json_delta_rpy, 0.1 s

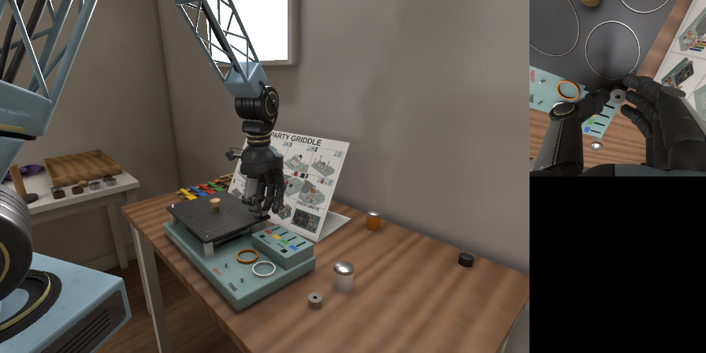R 591 -176 121, 2 0 -100, 99 -15 2, 24, tips 0 -24 175, 30 16 176, 0 23 178, -30 17 177. Base. Camera -105 -478 484, 87 36 -34, 38 -93 -3

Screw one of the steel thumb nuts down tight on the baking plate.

{"arm": {"position": {"x": 0.3, "y": -0.5, "z": -0.1}, "rotation": {"roll": -0.6, "pitch": 0.2, "yaw": -10.0}, "grip": 0.06}}
